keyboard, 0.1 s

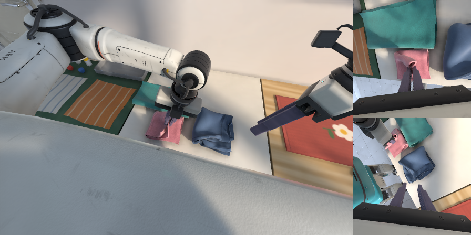R 239 305 144, -30 95 -2, 78 26 57, 39. L -32 414 216, -26 96 4, 95 27 -17, 7. Base. Head 14 60. Camera 1277, 0 87 50, 100 0 0

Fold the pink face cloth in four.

L> d4 f4
